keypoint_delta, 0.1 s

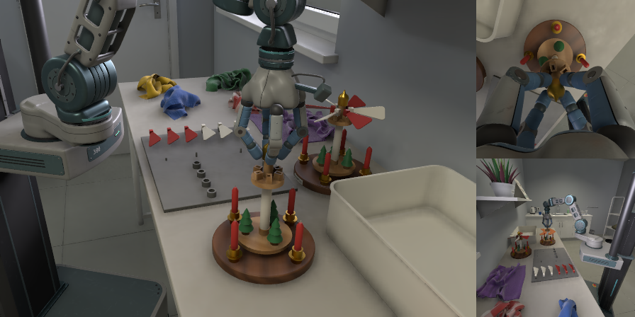R 67 334 690, -1 100 -1, -100 -1 -5, 23, tips 0 -21 157, 22 0 157, 0 21 157, -20 0 158. Base. Camera 563, 1 45 89, 100 -3 0

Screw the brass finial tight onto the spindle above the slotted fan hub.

R499499499504500515499500485t500497500i503500500m500503500r497500500 B500500500
